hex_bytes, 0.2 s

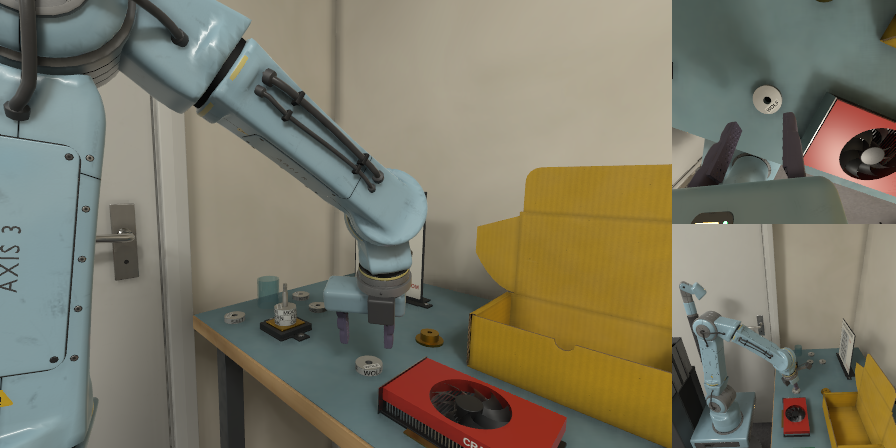R 69 216 448, 7 95 29, 97 -1 -23, 51. Base. Camera 1125, 0 12 99, 100 -1 0

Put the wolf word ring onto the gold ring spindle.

7F880A80480480B80F4C2800800800
